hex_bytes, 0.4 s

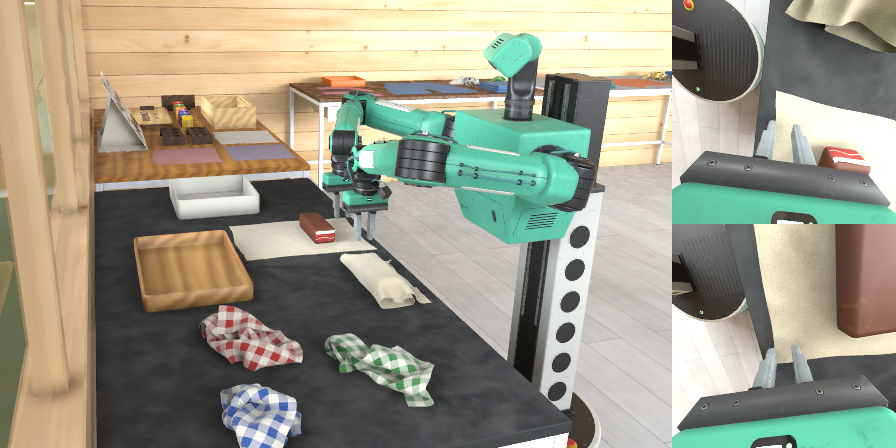R 33 625 1879, 0 100 0, -94 0 -33, 23. L 89 625 1699, 0 100 0, -95 0 -32, 23. Base. Camera 649, 1 33 94, 100 -2 0

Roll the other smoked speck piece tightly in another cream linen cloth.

80D80580F800800800CB0803809817800800800CB3800800800
